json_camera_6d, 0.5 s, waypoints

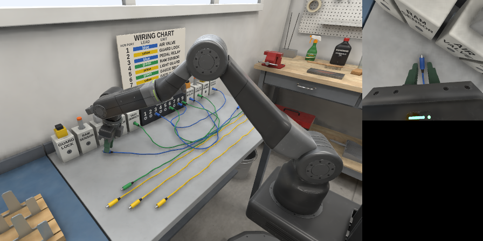R -294 108 842, -27 81 51, 11 -50 86, 21. Base. Camera 556, 1 -86 -51
{"arm": {"position": [-0.294, 0.108, 0.842], "rotation": [-0.957, -0.288, -0.046, 0.111, -0.503, 0.857], "gripper": 0.021}, "base": [0.000, 0.000, 0.000]}

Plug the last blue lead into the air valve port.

{"arm": {"position": [-0.298, 0.122, 0.850], "rotation": [-0.953, -0.304, -0.016, 0.145, -0.501, 0.853], "gripper": 0.021}, "base": [0.000, 0.000, 0.000]}
